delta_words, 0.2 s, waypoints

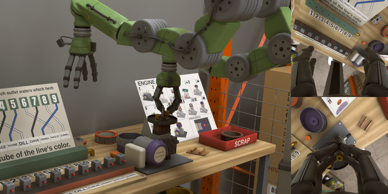R 104 436 1823, 0 100 0, 100 0 9, 6, tips 18 -12 145, 18 10 145, -18 16 146, -18 -16 146. L -203 303 1613, 0 100 0, 31 0 95, 126, tips 18 74 147, 18 -74 147, -18 -74 147, -18 74 147. Base. Camera 635, 1 21 98, 100 -5 0

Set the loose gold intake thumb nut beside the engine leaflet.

R right 1 up 2 tipaway 0 close 6t500508496i500489495m500482493r500517493 L right 0 B500500500
